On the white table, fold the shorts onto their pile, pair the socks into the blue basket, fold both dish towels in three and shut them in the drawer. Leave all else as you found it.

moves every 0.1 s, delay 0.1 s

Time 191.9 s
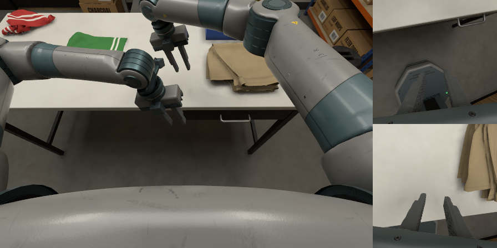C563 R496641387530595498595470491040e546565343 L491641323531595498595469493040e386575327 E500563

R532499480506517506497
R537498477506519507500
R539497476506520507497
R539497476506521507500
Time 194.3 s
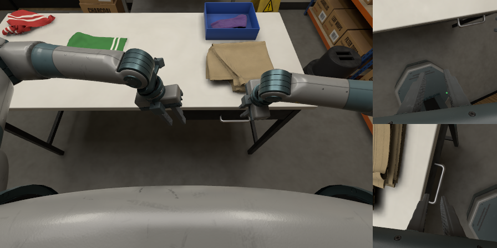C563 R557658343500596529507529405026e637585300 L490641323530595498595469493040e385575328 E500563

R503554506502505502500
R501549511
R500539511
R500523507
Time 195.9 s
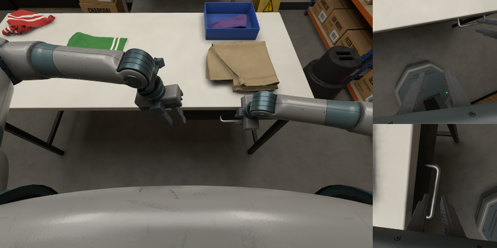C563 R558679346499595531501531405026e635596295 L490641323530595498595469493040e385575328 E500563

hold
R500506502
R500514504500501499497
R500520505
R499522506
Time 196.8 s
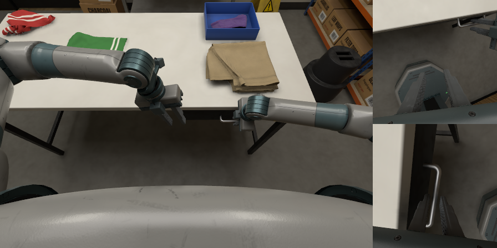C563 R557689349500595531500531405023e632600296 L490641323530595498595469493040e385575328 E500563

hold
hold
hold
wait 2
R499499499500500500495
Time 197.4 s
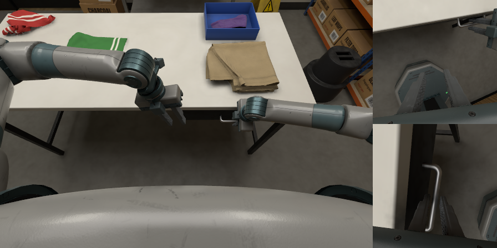C563 R558691350500595531500531405023e631601296 L490641323530595498595469493040e385575328 E500563

hold
R500498499500500500495
hold
R500499498500500500496
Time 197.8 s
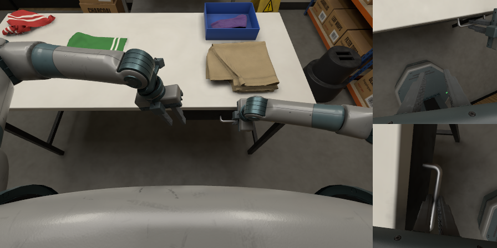C563 R557691350500595531500531405013e631601296 L490641323530595498595469493040e385575328 E500563

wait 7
R500499497
R500499494
R500499492
R500499490
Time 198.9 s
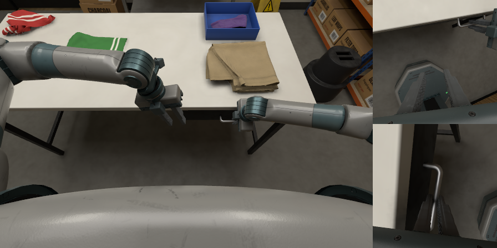C563 R558691350500595531501531405012e631601296 L490641323530595498595469493040e385575327 E500563

R500499487
R500499486
R500499486
R500499486
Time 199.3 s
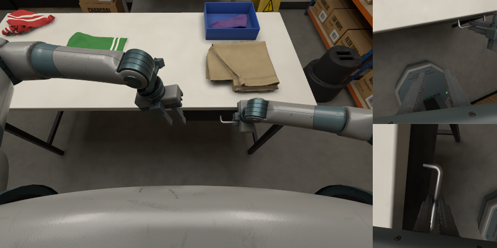C563 R557691348500595532501532405012e632601294 L490641322530595498595469493040e385575327 E500563

R500499486
R500499486
R500499486
R500499486
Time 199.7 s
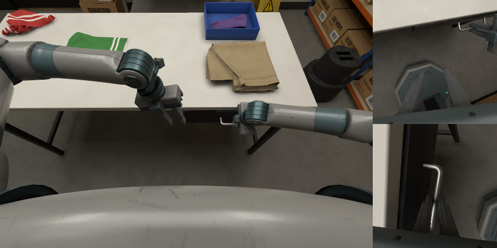C563 R557691346500595532501532405012e632601293 L490641323530595498595469493040e385575327 E500563

R500499487
hold
hold
hold
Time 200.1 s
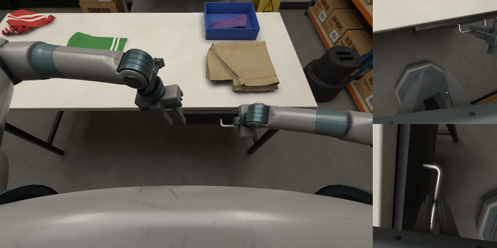C563 R558691344500595532501532405012e633601292 L490641323530595498595469493040e385575327 E500563

hold
R500499487497501500500
R500499479496501500500
R500499469494501500500
R500499462492501500500
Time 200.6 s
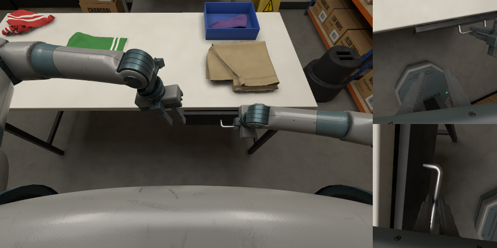C563 R558691343500595531501531405012e633601292 L490641323530595498595469494040e385575327 E500563

R500499457491501500500
R500499455491501501500
R499499454491501501500e506498494
R499499454491501501500
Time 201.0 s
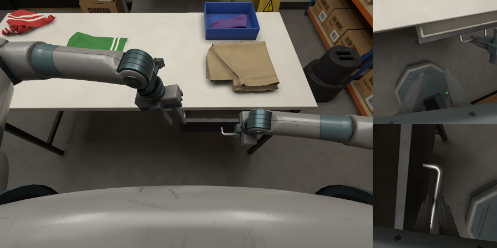C563 R558691331500597524501524403012e635602289 L490641323530595498595469493040e385575327 E500563

R499499454491501501500
R499499454491501501500
R499499455492501501500
R499499455493501501500
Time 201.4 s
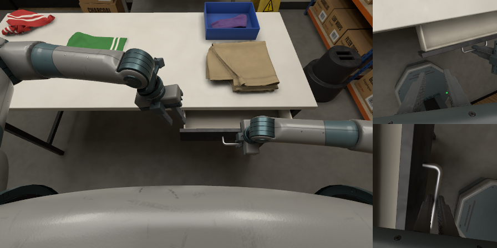C563 R558691319500599517501517401012e636601287 L490641323530595498595469493040e385575327 E500563

R499499455494501501500
R499499455494501501500
R499499454494501501500
R499499456495501501500
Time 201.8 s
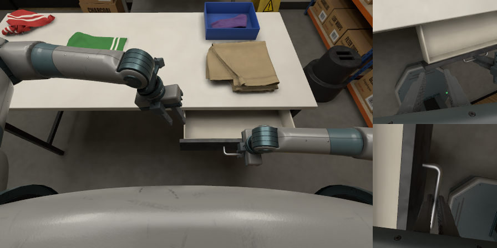C563 R558691306500599512501512401012e638603283 L490641323530595498595469493040e385575327 E500563

R499498461495501501500
R499498469
R498498478
hold
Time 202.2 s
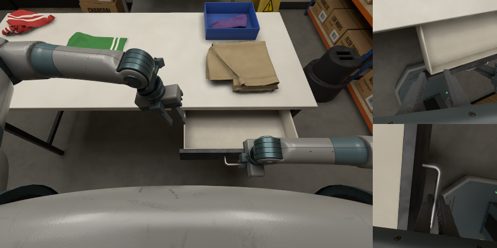C563 R558691296500600508501508400012e639604279 L490641323530595498595469493040e385575327 E500563

hold
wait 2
R498499492
R498499490
R498499487497501501500
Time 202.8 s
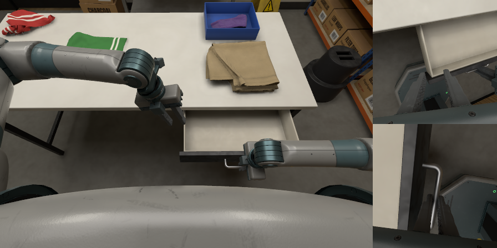C563 R558691294500600508501508400012e639604279 L490641323530595498595470494040e385575327 E500563

R498499486
R498499485e501499500
R498499485e501499500
R498499485
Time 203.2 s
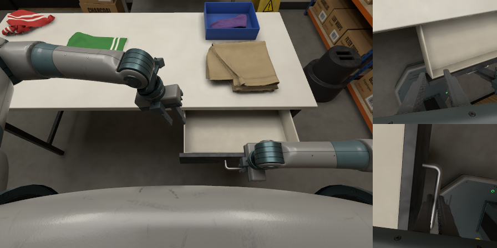C563 R558691292500600507501507400012e639605278 L490641323530595498595469493040e385575327 E500563

R498499485
R498499485
R498499485497501501500
R498498485
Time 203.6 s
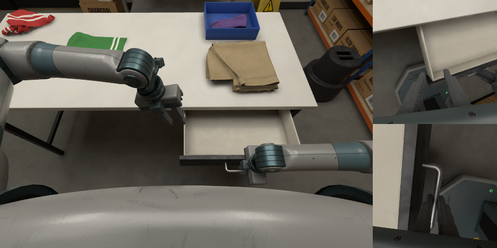C563 R558691289500600507501507400012e640605278 L490641323530595498595469493040e385575327 E500563

R498498485
R498498485
R498499485
R498498485
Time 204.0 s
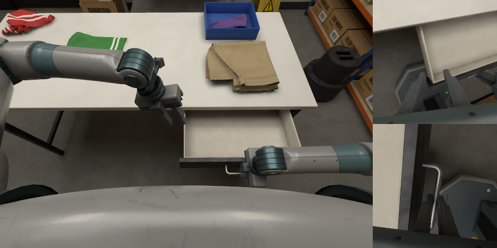C563 R558690287500600506501506400012e640605277 L490641323530595498595469493040e385575327 E500563

R498498485497501501500
R498498485
R498498485
R498498485
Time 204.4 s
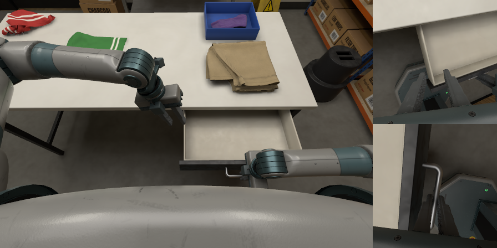C563 R558690284500600505501505400012e640606276 L490641323530595498595469493040e385575327 E500563

R498498485
R498498486
R498498486497501501500
R498498486
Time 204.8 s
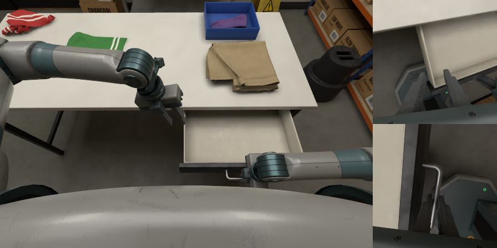C563 R558690282500600505501505400012e640606274 L490641323530595498595469493040e385575327 E500563

R498498485
R498498485
R498498485
R498498486
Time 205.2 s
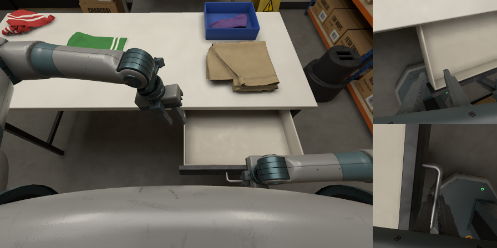C563 R558690279500600504501504400012e640607273 L490641323530595498595470493040e385575327 E500563

R498498486
R498498486497501501500
R498498485
R498498485
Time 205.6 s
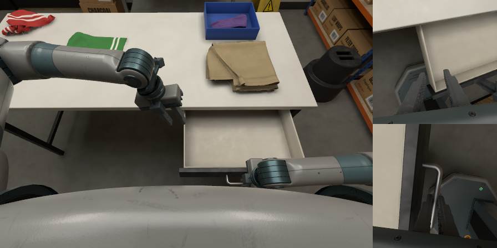C563 R558690277500600504501504400012e640607272 L490641323530595498595470493040e385575327 E500563

R498498485
R498498485
R498498485
R498498485497501501500
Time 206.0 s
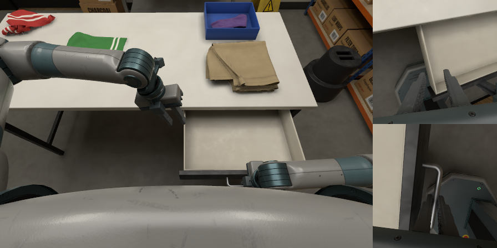C563 R558690274500600503501503400012e640608271 L490641323530595498595470493040e385575327 E500563

R498498485
R498498485
R498498485
R498498485
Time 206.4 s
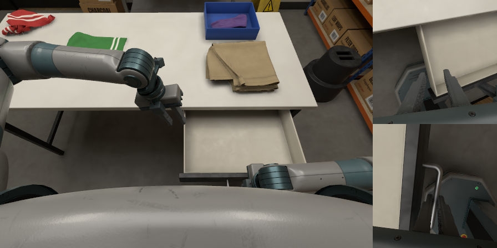C563 R558690272500600502501502400012e641608270 L490641323530595498595470493040e385575327 E500563

R498498486
R498498486
R497498486497501501500
R497498485
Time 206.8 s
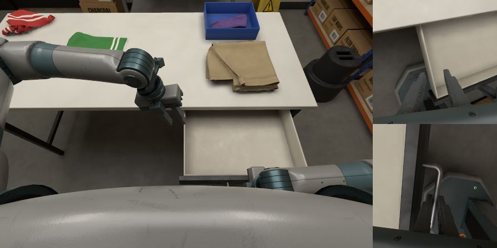C563 R558690269500600502501502400012e641609269 L490641323530595498595470493040e385575328 E500563

R497498485
R497498485
R497498485e500499500
R497498485e500499500
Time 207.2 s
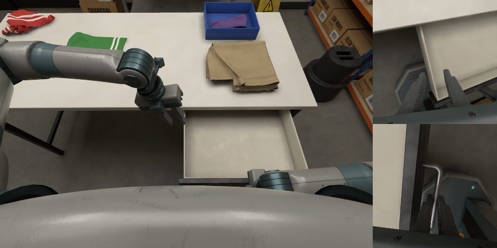C563 R558690267500600501501501400012e641609267 L490641323530595498595470493040e385575328 E500563

R497498486497501501500
R497498486
R497498485
R497498484
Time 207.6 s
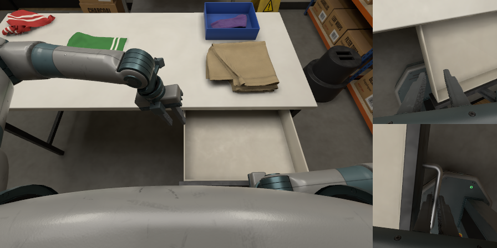C563 R558691264500600501501501400012e641609267 L490641323530595498595470493040e385575328 E500563

R499499499500500500500
R498499499498501500500
hold
hold
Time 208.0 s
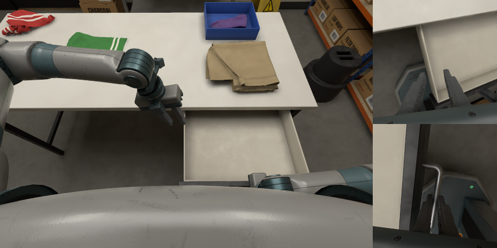C563 R558691264500600501501501400012e641609267 L490641323530595498595470493040e385575327 E500563

R498499498
hold
R499499499500500500500
hold
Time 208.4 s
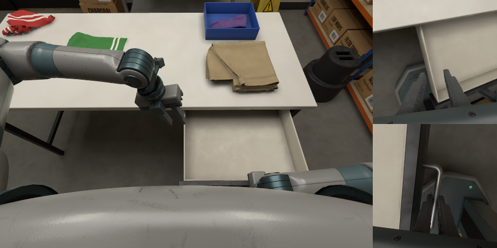C563 R558691265500600500501500400012e641609268 L490641323530595498595470493040e385575328 E500563

hold
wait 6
R499499499500500500512
hold
hold
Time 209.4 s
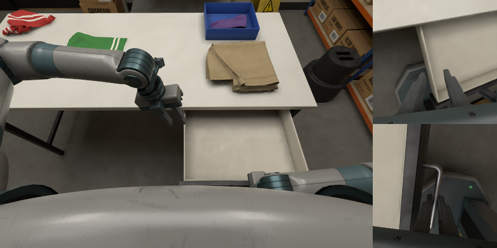C563 R558691265500600500501500400024e641609268 L490641323530595498595469493040e385575328 E500563

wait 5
R500500499499501501500
R500500499499502501500
hold
hold
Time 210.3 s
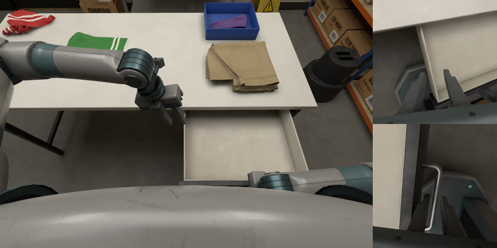C563 R558691265500600499500499400024e641609268 L490641323530595498595469493040e385575328 E500563

hold
R500498499 L499498499
R500493499e500492501 L499492499e500493500
R500484499e500484501 L500484499e500485500
